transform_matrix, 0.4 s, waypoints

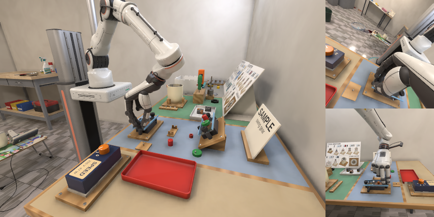R 487 -296 70, -1 -2 -100, -99 13 0, 13, tips 21 48 176, 34 81 178, 9 84 178, -14 58 84, -30 57 75. Base. Camera 775 -805 340, -31 89 -34, 95 32 -3
matrix: -0.130 -0.992 -0.007 0.487 -0.991 0.130 -0.017 -0.296 0.017 0.005 -1.000 0.070; gripper: 0.013; thumb: 0.021 0.048 0.176; index: 0.034 0.081 0.178; middle: 0.009 0.084 0.178; ring: -0.014 0.058 0.084; little: -0.030 0.057 0.075
base: 0.000 0.000 0.000

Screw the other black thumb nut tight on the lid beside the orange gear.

matrix: -0.830 -0.557 -0.002 0.488 -0.557 0.830 -0.004 -0.298 0.003 -0.002 -1.000 0.069; gripper: 0.000; thumb: 0.021 0.050 0.175; index: 0.034 0.080 0.177; middle: 0.009 0.082 0.177; ring: -0.014 0.059 0.083; little: -0.031 0.057 0.075
